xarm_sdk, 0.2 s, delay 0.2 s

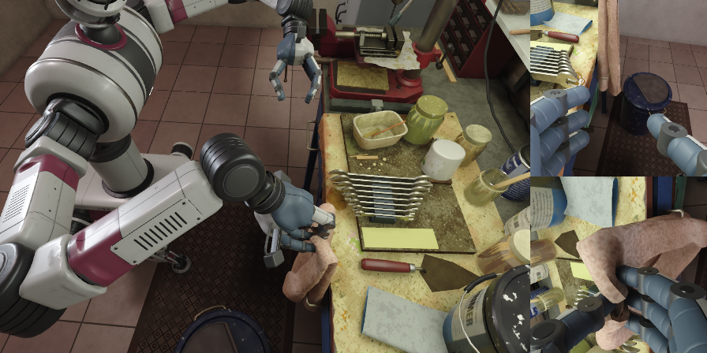R 692 -394 1031, 58 0 -81, -81 0 -58, 3, tips 0 -10 144, 23 6 145, 0 10 147, -23 6 145. L 646 -17 1028, 7 -86 -50, -100 -8 0, 52, tips 0 35 145, 23 -34 147, 0 -34 147, -23 -34 147. Camera 620 -621 1538, -5 56 -83, 100 8 0
right.set_servo_cartesian([692.5, -394.0, 1031.5, -144.6, 0.2, -90.1])
right.set_gripper_position(20)
right.move_thumb(0.0, -10.4, 143.7)
right.move_index(23.0, 6.4, 145.4)
right.move_middle(0.0, 10.2, 147.2)
right.move_ring(-23.0, 6.3, 145.1)
left.set_servo_cartesian([646.3, -17.0, 1028.1, 179.7, -60.1, -84.9])
left.set_gripper_position(350)
left.move_thumb(0.0, 35.3, 145.3)
left.move_index(23.0, -34.2, 146.9)
left.move_middle(0.0, -34.2, 146.9)
left.move_ring(-23.0, -34.2, 146.9)

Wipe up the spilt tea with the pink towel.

right.set_servo_cartesian([688.7, -392.3, 1130.2, -139.0, -0.1, -90.1])
right.set_gripper_position(0)
right.move_thumb(0.0, -1.3, 139.6)
right.move_index(23.0, 2.7, 143.8)
right.move_middle(0.0, 0.5, 143.4)
right.move_ring(-23.0, 3.5, 143.6)
left.set_servo_cartesian([645.5, -44.8, 1029.5, 179.9, -60.2, -85.0])
left.set_gripper_position(349)
left.move_thumb(0.0, 35.3, 145.4)
left.move_index(23.0, -34.8, 146.3)
left.move_middle(0.0, -34.8, 146.3)
left.move_ring(-23.0, -34.8, 146.3)
